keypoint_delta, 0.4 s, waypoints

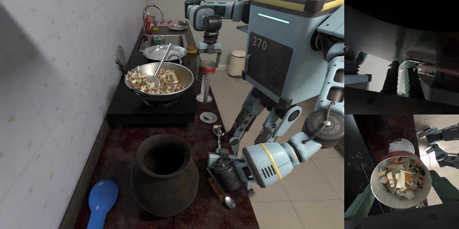R 187 426 961, 0 100 -1, 100 0 0, 93. L 201 637 535, 12 47 88, -99 0 13, 13. Base. Camera 1453, -1 62 78, 100 1 0

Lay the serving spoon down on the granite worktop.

R501507505506499501494499501 L500500500512500498487500502
